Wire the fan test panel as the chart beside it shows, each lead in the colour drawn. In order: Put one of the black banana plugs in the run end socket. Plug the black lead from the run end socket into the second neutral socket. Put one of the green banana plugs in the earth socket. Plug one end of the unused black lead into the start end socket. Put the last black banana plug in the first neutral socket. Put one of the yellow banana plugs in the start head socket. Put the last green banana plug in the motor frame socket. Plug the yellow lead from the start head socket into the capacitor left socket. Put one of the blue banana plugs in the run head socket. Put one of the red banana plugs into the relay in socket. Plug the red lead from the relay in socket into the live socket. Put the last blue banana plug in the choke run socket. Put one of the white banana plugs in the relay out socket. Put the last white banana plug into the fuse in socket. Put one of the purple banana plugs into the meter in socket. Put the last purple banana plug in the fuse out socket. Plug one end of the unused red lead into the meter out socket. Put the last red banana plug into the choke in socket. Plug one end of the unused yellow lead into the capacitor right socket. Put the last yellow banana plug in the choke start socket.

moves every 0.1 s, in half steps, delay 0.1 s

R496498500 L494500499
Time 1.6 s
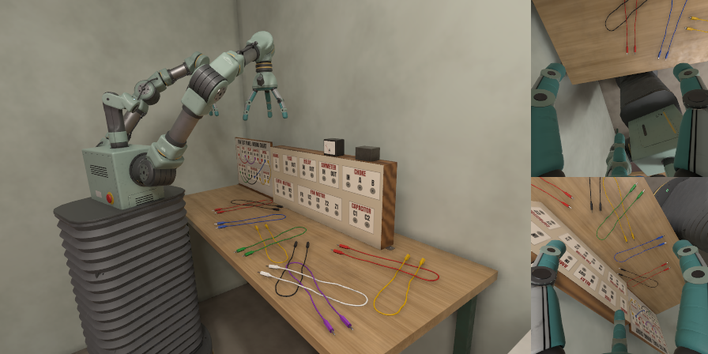C514 R500512523500600500423500564142t500418647i571541647m429541647e456485477 L426509612500600500577500436142t500582647i571459647m429459647e364481598

L489502504500494500500
L480506510500484500500e481500526
L469512519499470497500
R496496500 L459518525499460497500
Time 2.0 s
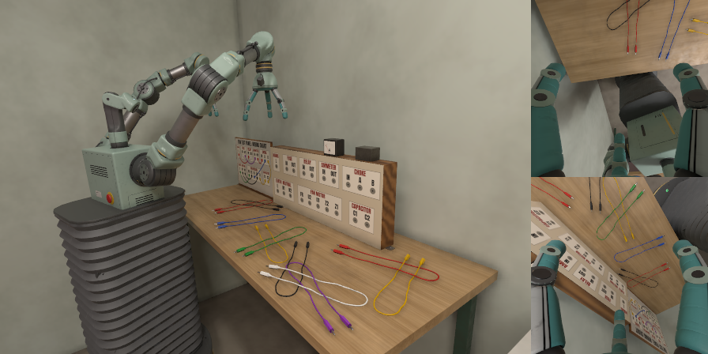C514 R500512523500600500423500564142t500418647i571541647m429541647e456485477 L425510613500600500580500440142t500582647i571459647m429459647e363481599

L452524533499454497500
L447526537499452497500
L444528540498452499500
L442528539500450500500
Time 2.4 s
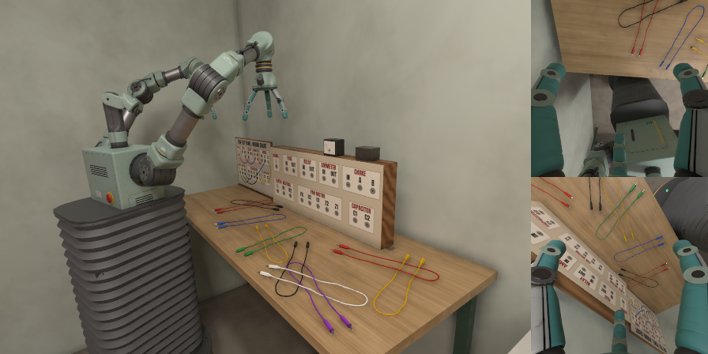C514 R500512523500600500423500564142t500418647i571541647m429541647e456485477 L418514619501600499593499462142t500582647i571459647m429459647e353479608

L441528541500450500500
L441528541501450498500
L441528541499450497500
L441530541499450497500
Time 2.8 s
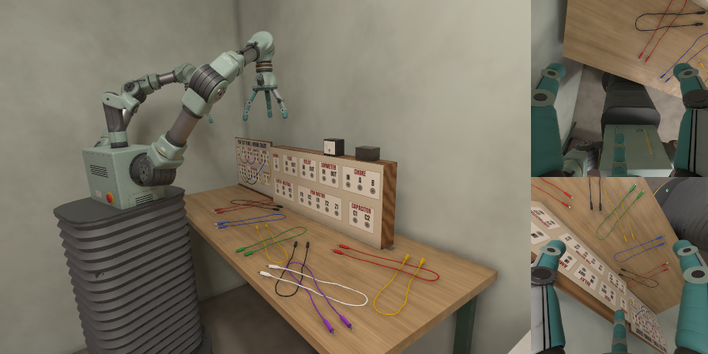C514 R500512523500600500423500564142t500418647i571541647m429541647e456485477 L409519626502600500599498490142t500582647i571459647m429459647e342479615

L441530541501450498500
L443530542500452500500
L443528542500452500500
L443528542501452498500e448520535
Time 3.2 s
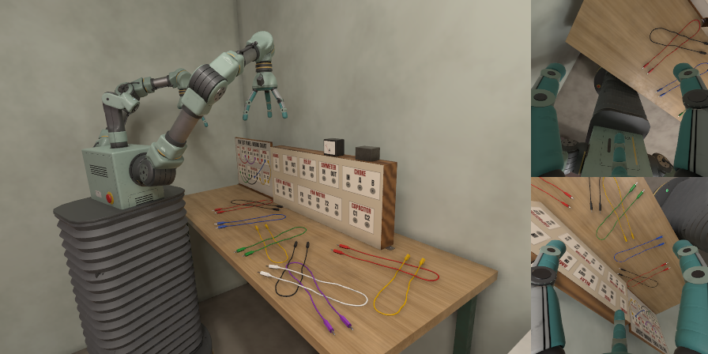C514 R500512523500600500423500564142t500418647i571541647m429541647e456485477 L400524633503600500598497518142t500582647i571459647m429459647e331480621

L441528541501450498500e446524539
L441528541501450498500
L441528541501450498500
L443528542501450498500
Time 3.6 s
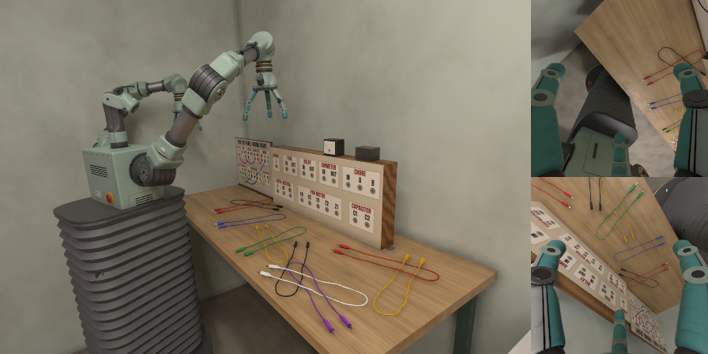C514 R500512523500600500423500564142t500418647i571541647m429541647e456485477 L391529640503600501589496544142t500582647i571459647m429459647e322483627

L444528540501452498500e453532535
L444528540500452500500e453534533
L441528541500452500500
L443530542500450500500
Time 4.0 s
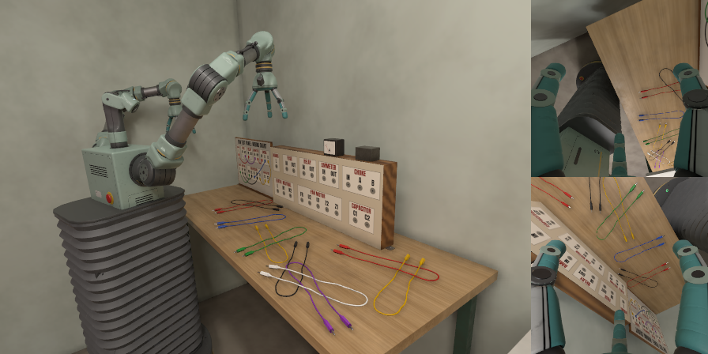C514 R500512523500600500423500564142t500418647i571541647m429541647e456485477 L382534647503600503574496567142t500582647i571459647m429459647e313488632

L443530542503450499500
L444528540503452499500e456534523
L444528540503452499500e457538526
L444528540500452500500
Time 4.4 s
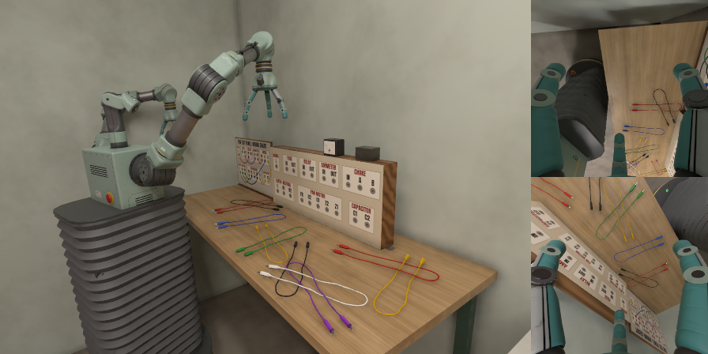C514 R500512523500600500423500564142t500418647i571541647m429541647e456485477 L373539654503600504552495585142t500582647i571459647m429459647e305492635

L443528542500450500500
L443528542502450501500
L447526537502450501500e465538519
L452524533502452501500e471536520
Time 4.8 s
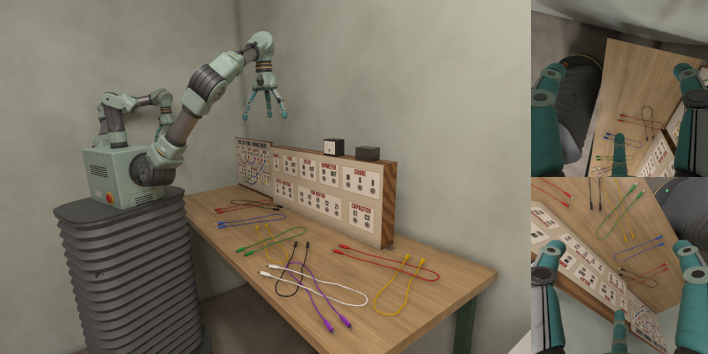C514 R500512523500600500423500564142t500418647i571541647m429541647e456485477 L364544661502600505526494596142t500582647i571459647m429459647e297498638

L461520526502454501500
L470514521503460499500
L479510512502470501500
L484506510500482500500
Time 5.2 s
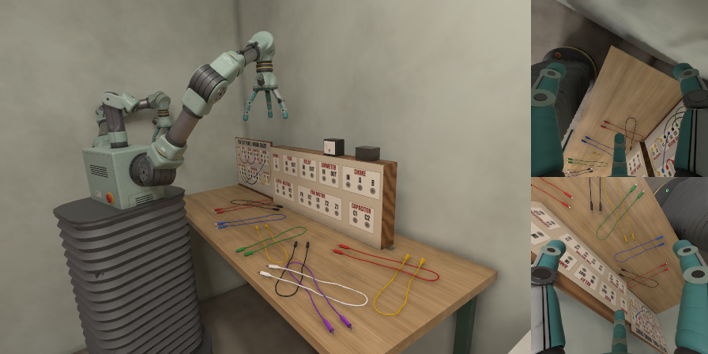C514 R500512522500600500423500564142t500418647i571541647m429541647e456485477 L359547665500600507501493600142t500582647i571459647m429459647e293502641

hold
hold
hold
L492500503
hold
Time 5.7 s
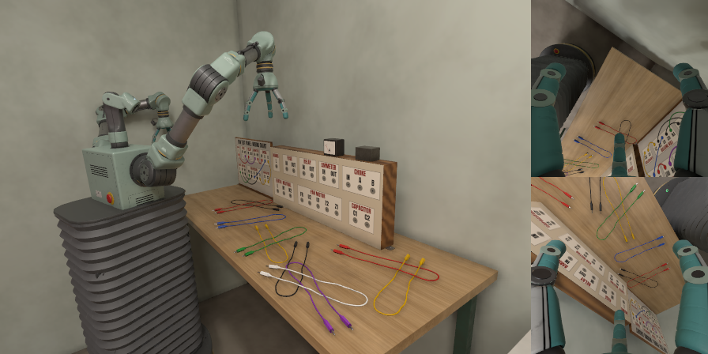C514 R500512522500600500423500564142t500418647i571541647m429541647e456485477 L358548665499600507495493600142t500582647i571459647m429459647e292503641

hold
R493496501501498498500
R493496501503496499500
R494498499504494500500
R494500499508492502500e504508491
R494502499511488501500
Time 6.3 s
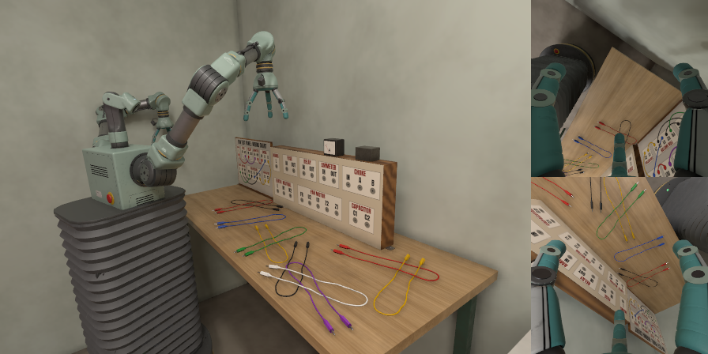C514 R500512522500600501422499562142t500418647i571541647m429541647e456485477 L358548665499600507495493600142t500582647i571459647m429459647e292503641

R494502499513486501500
R494502499515484501500e505512480
R494502499517482501500
R493504501520480500500e504514473
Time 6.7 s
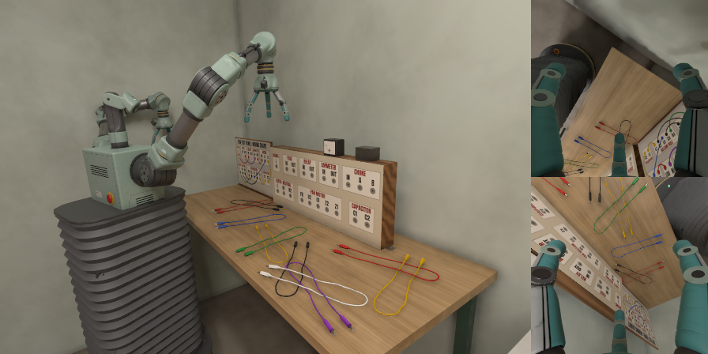C514 R501514522499600508417494556142t500418647i571541647m429541647e457487473 L358548665499600507495493600142t500582647i571459647m429459647e292503641

R494504504522478499500e506518469
R493504506525478498500e505520467
R491504509529476498500e508524464
R490502513533474500500e507528461
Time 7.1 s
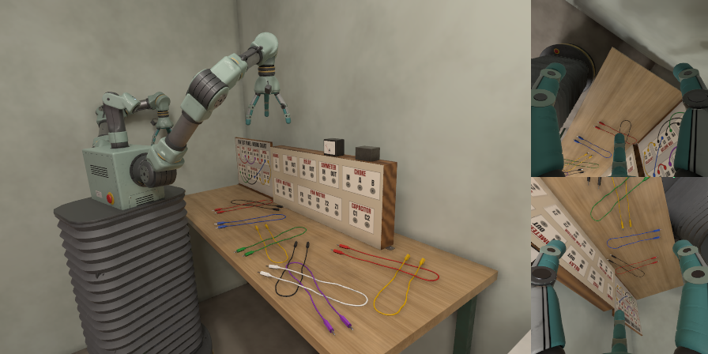C514 R501515522497598520411488545142t500418647i571541647m429541647e457490468 L358548665499600507496493600142t500582647i571459647m429459647e292503641

R490500517538474500500e510532460
R488496521543474498500e511534459
R486494524546474497500e509538458
R485488528550474497500e510542456
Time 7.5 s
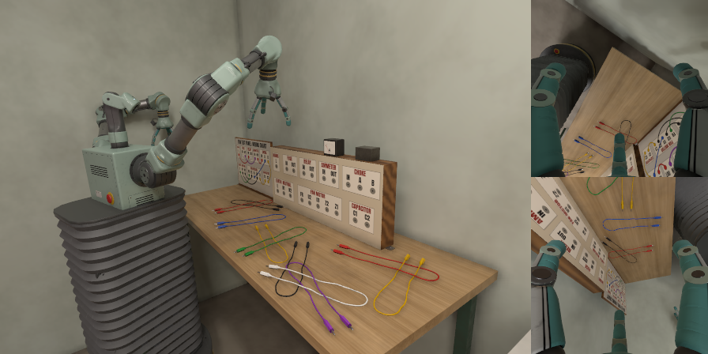C514 R500516525493592538406481528142t500418647i571541647m429541647e458494461 L358548665499600507496493600142t500582647i571459647m429459647e292503641

R480480533554474497500e511546457
R479472535558476499500e513550458
R477464535563478498500e513554458
R477456535566482500500e513558458
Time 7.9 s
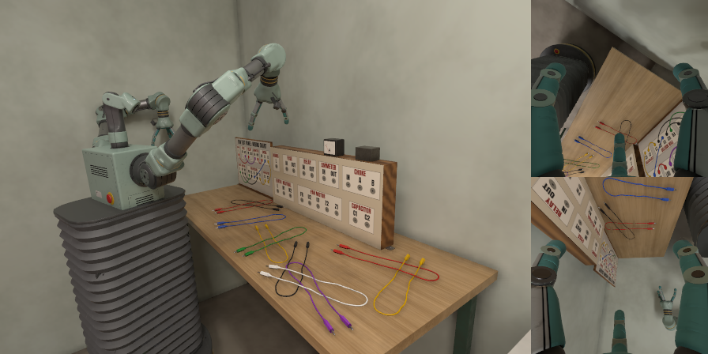C514 R498513531486577562403477507142t500418647i571541647m429541647e459501453 L358548665499600507496493600142t500582647i571459647m429459647e292503641

R475444535570484502500e516562461
R477434531573486505500e518564466
R478424527575488509500e519568469
R480416519578492512500e520572472
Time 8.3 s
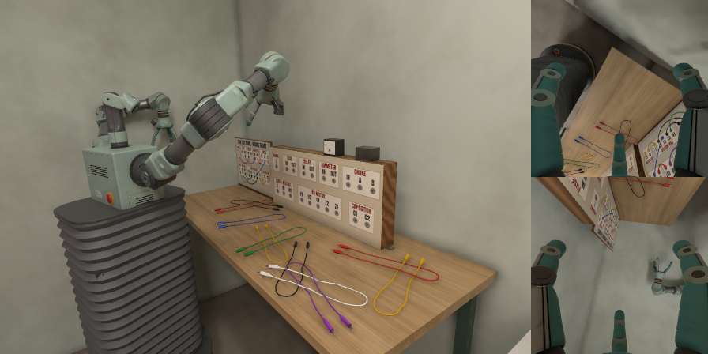C514 R495505537478548585403477488142t500418647i571541647m429541647e461510447 L358548665499600507496493600142t500582647i571459647m429459647e292503641

R486410511578496517500e521574474
R490404502578498521500e523576480
R499402493578500528500e526578488
R509404486575502533500e528580493
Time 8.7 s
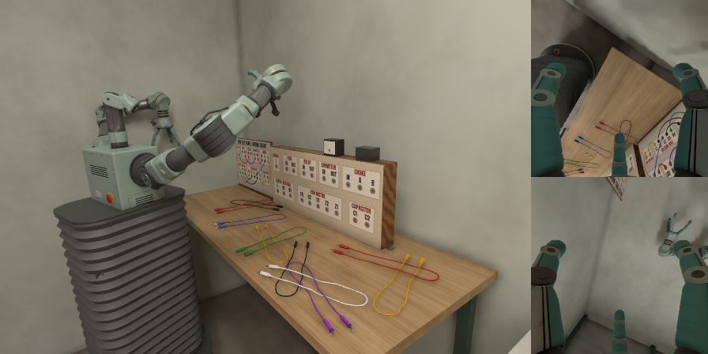C514 R493490539473505596406478475142t500418647i571541647m429541647e464522442 L358548665499600507496493600142t500582647i571459647m429459647e292503641

R519410478572504540500e528584498
R530418474568504548500e531582506
R539430474564502552500e532580513
R548444478557500558500e533578520
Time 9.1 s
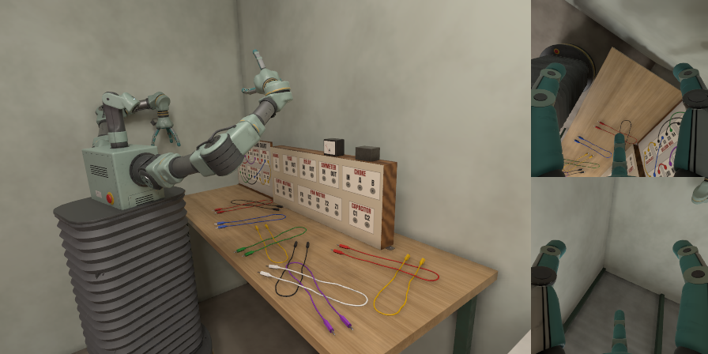C514 R497474536478461589411471466142t500418647i571541647m429541647e468534441 L358548665499600507496493600142t500582647i571459647m429459647e292503641

R553460485548498562500e535576525
R555476495539494567500e534574531
R553490509529490569500e532570539
R546504524521484569500e534564540
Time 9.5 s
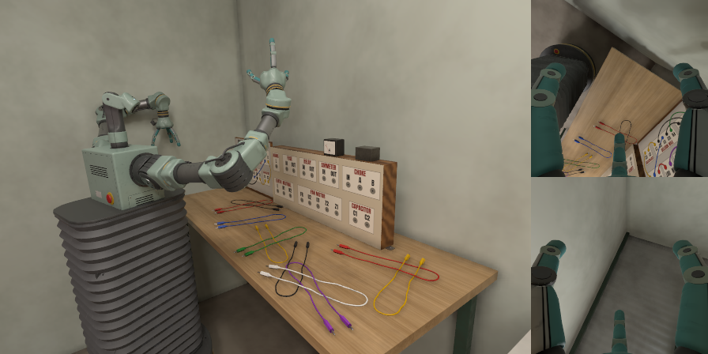C514 R506466532496432573424454454142t500418647i571541647m429541647e473546444 L358548665499600507496493600142t500582647i571459647m429459647e292503641

R534512536512480568500e532556544
R520518547504474566500
R505526555496468565500
R494534564489464561500e523532544
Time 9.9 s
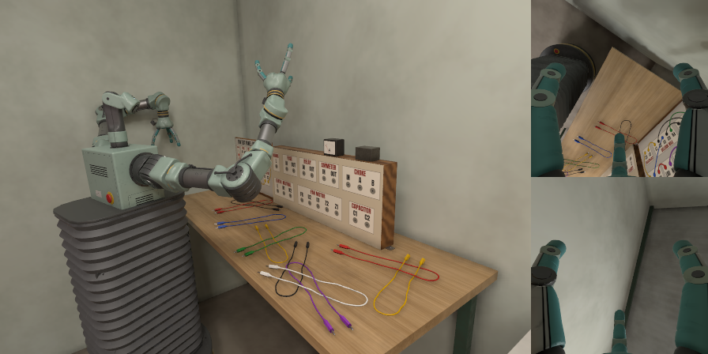C514 R515467536517428567451435442142t500418647i571541647m429541647e478556451 L358548665499600507496493600142t500582647i571459647m429459647e292503641

R486546573481462560500e521528541
R483570592470462559500e523528546
R489608618458462557500e522528552
R497654651441468550500e525530565
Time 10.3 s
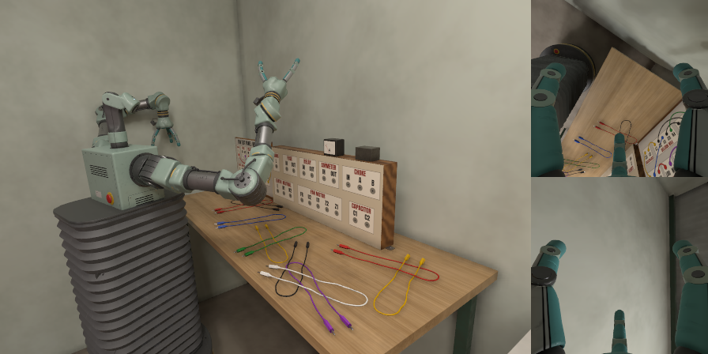C514 R515475547525441577489419442142t500418647i571541647m429541647e482561459 L358548665499600507496493600142t500582647i571459647m429459647e292503641

R499692676429472538500e529530584
R489714689423474523500e529528593
R471720685419474513500e527522597
R451714671420472502500e524514600
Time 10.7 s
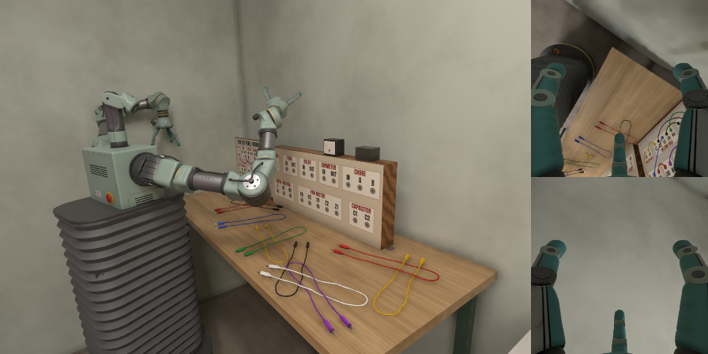C514 R516505574521478595519405474142t500418647i571541647m429541647e486566471 L358547665499600507496493600142t500582647i571459647m429459647e292503641

R435704653421470494500e520506602
R421696635422468488500e516500602
R412688613424464482500e512492601
R407678594426462479500e508488601
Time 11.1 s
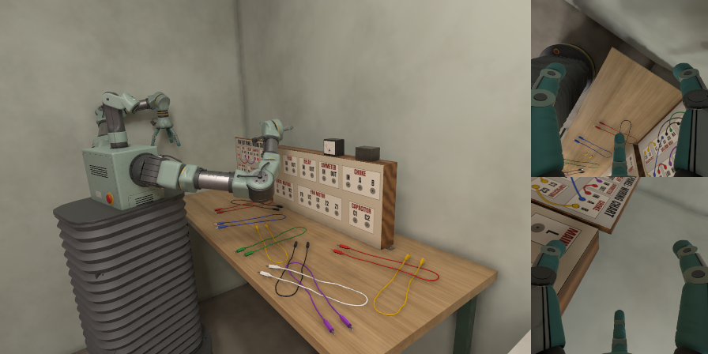C514 R507541601505522597519404521142t500418647i571541647m429541647e490568488 L358548665499600507496493600142t500582647i571459647m429459647e292503641

R407666571427460472500e504482595
R412654551429460469500e501476598
R417652536429460469500m506493504e497476591
R426656525425458471500m519476516e493478596
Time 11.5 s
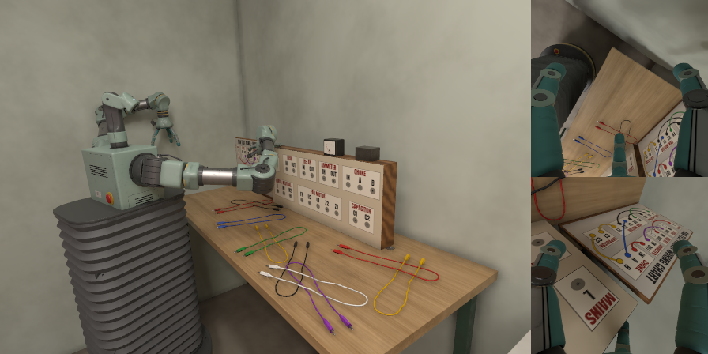C514 R493568612494557582496418557142t500418647i571541647m413562632e491564502 L358548665499600507496493600142t500582647i571459647m429459647e292503641

R431660514422456474500m534465529e489476599
R502500505501500503500m541457533e500504496 B500500500
Rm547451534
Rm527470516 B500500500
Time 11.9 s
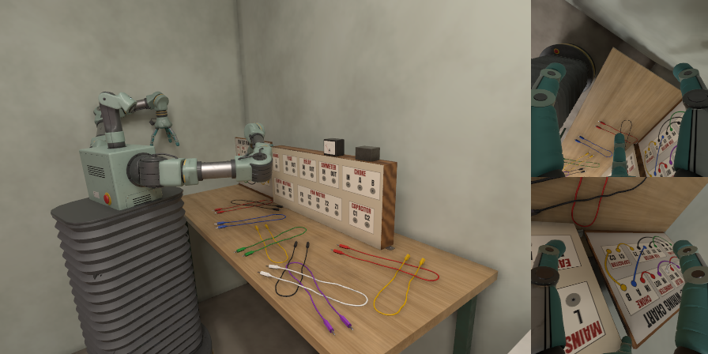C514 R484579613500575566470438572142t500418647i571541647m417557636e491559510 L357547664500600507496493600142t500582647i571459647m429459647e293503641

Rm498499500
Rm485508496
R500488500496502503500t500505500i496498500m488507494
R503494499493500501500t500512500i490494500m494503494
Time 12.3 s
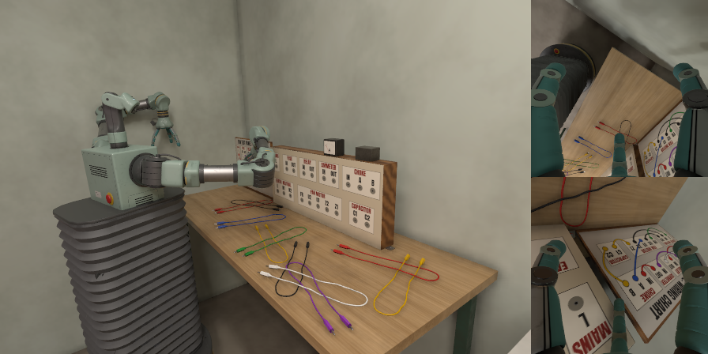C514 R489575614497568573480428566133t500418647i571541647m448530652e491562507 L358548665499600507496493600142t500582647i571459647m429459647e292503641

R504500495487496499500t500512500i490494500m495502495
R502508492481492498500t500512500i491495500m500498497
R501514489477488498500t500509499i491495499m504495498 L496500503
R501522487474486499500t500508500i491495500m506493499
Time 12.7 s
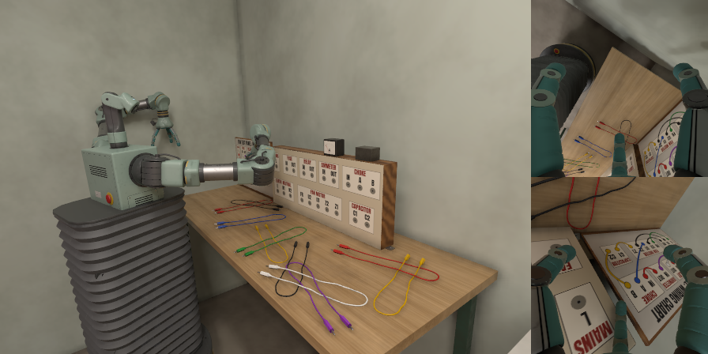C514 R490575613496573569478432570115t500432647i560534647m450532648e491559509 L358548665499600507496493600142t500582647i571459647m429459647e292503641

R498524486472486498500t500507500i490494500m509494500
R498526486471486495500t500508500i490494500m510494500
R495526487472486494500t500508500i490494500m510494500
R495526487472484494500t500508500i490494500m510494500
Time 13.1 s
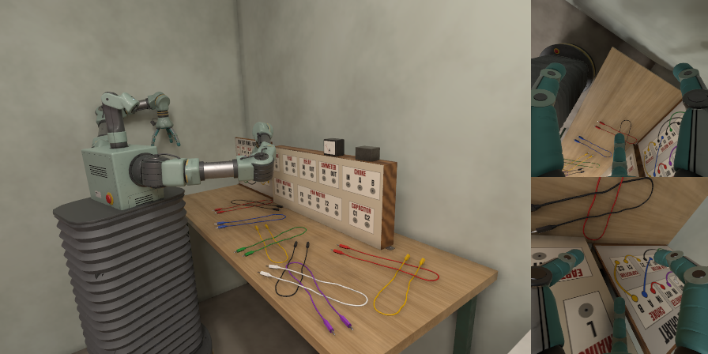C514 R490580610492582556471444578092t500442647i548528647m458524647e491557512 L358548665499600507496493600142t500582647i571459647m429459647e292503641

R495526487473484492500t500508500i490494500m511494500
R496526485473486492500t500508500i490494500m511494500
R495528487471486491500t500511500i489494500m511494500
R495528487472486489500t500512500i489494500m511494500
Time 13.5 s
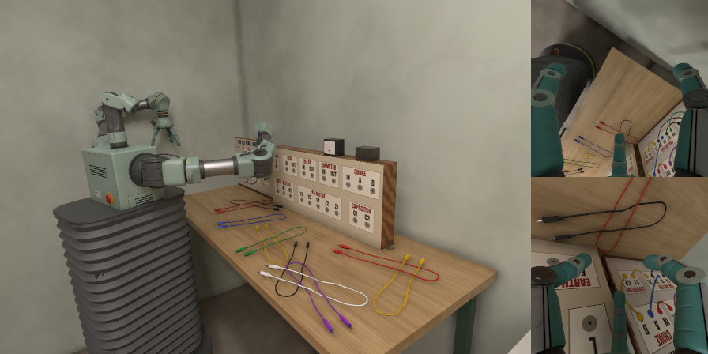C514 R490585607491590542462458582067t500452647i537521647m471517647e490554516 L358548665499600507496493600142t500582647i571459647m429459647e292503641

R495528487472484489500t500512500i489494500m511493500
R495528487474484490500t500512500i489494500m505497500
R496528485475484488500t500513500i489494500m505497500
R495528487475484488500t500513500i493496500
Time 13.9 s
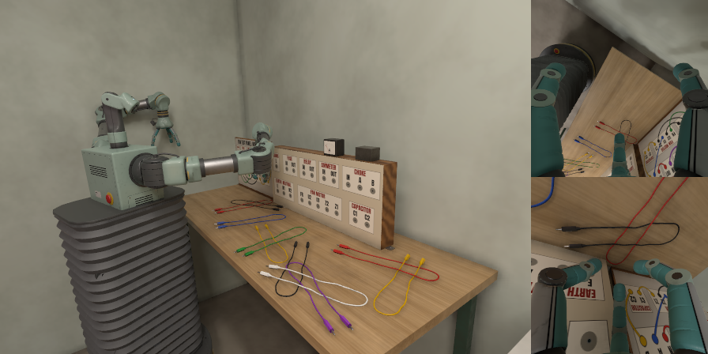C514 R490590604493596527453473584038t500467647i524514647m482510647e489552521 L358548665499600507496493600142t500582647i571459647m429459647e292503641

R493528486473486487500t500512500i495497500
R495528487474486485500t500506500i496498500
R495528487474486485500t500503499i495497498m504498498
R495530487476484486500t500502500i498499500m500500499
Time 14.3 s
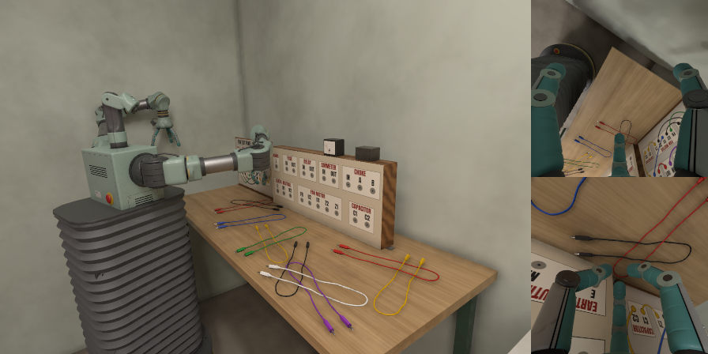C514 R490595600498599513444488582021t500481647i517510647m485509647e488551525 L358548665499600507496493600142t500582647i571459647m429459647e292503641

R495530487476484486500t500501500
R495530487476484484500
R495530487477484483500
R495530487475486482500
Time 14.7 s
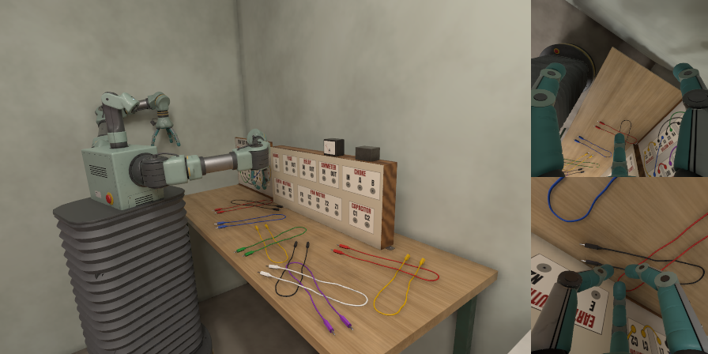C514 R490600597505600499437504577018t500483647i515509647m485509646e487550529 L358548665499600507496493600142t500582647i571459647m429459647e292503641

R497530488475486482500
R499530488477486483500
R499530488478484481500
R498532490478484481500
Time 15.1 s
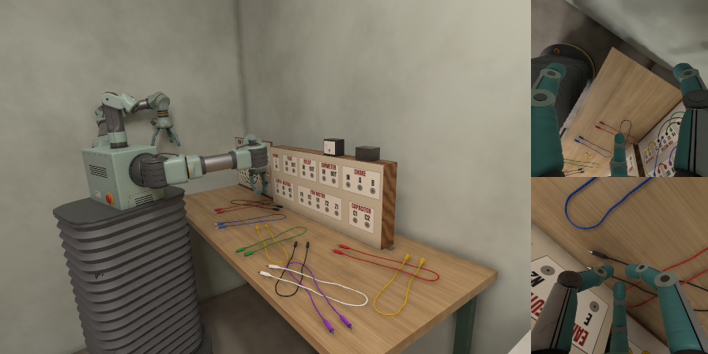C514 R490606594516598487432521570019t500483647i515509647m485509646e485551533 L358548665499600507496493600142t500582647i571459647m429459647e292503641

R500532491478484481500
R503532495479484479500
R507532499481484480500
R514528504482486478500
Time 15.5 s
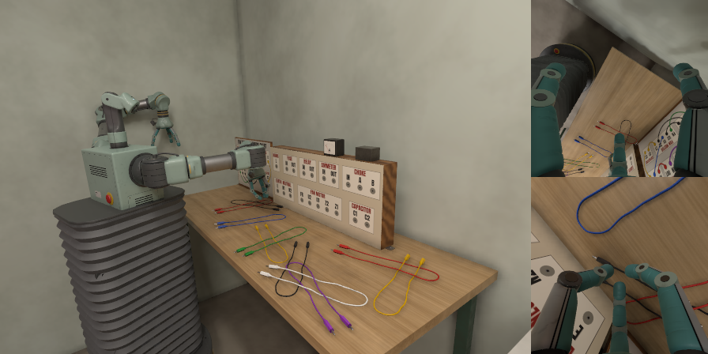C514 R491611592528593477429536561019t500483647i515509647m485509646e484552537 L358548665499600507496493600142t500582647i571459647m429459647e292503641

R515524511482486478500
R516518514482486478500
R513514515482484478500
R510510511483486479500
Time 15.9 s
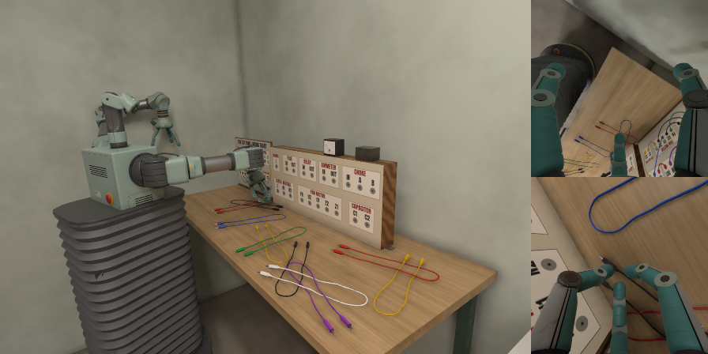C514 R494616593541586471430550550019t500483647i515509647m485509646e481555543 L358548665499600507496493600142t500582647i571459647m429459647e292503641

R507508510486488482500
hold
R499500506
hold
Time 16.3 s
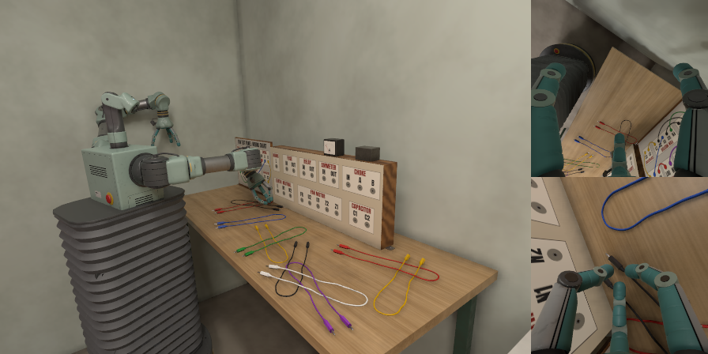C514 R496617594551579467432561541019t500483647i515509647m485509646e479556547 L358548665499600507496493600142t500582647i571459647m429459647e292503641

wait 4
R494496504
hold
hold
R496496503
hold
